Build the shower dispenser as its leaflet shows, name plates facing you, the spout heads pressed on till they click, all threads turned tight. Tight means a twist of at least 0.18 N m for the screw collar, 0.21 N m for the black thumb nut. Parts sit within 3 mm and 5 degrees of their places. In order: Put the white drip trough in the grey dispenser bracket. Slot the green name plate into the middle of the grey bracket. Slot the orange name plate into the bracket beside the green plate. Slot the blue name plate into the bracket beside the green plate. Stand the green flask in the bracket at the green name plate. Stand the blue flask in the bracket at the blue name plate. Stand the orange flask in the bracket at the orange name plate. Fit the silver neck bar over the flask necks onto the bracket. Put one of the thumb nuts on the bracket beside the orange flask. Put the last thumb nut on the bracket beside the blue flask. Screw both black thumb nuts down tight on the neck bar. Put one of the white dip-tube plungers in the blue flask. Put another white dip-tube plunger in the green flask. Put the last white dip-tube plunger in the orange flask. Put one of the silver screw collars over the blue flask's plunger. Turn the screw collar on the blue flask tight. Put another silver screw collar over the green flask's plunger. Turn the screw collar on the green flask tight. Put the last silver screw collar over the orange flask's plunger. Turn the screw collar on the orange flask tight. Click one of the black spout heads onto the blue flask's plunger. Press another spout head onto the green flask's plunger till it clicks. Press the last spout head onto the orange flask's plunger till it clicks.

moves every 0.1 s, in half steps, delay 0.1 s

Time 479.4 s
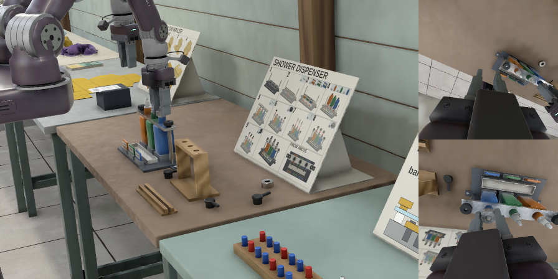C516 R457622731499600500433500574030e437506699 L431596790500600500565500424028e397485762

R499504498
R499504498
R499504498
R499504498500506500500
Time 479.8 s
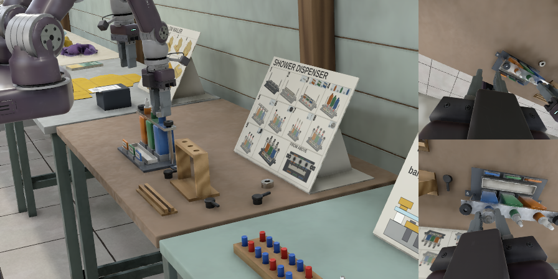C516 R458623731499600500433500574030e437506700 L431596791500600500565500424028e397485762

R499502498500544500500
R499502496500582500500
R499502496500600500500
R499502496500606500500
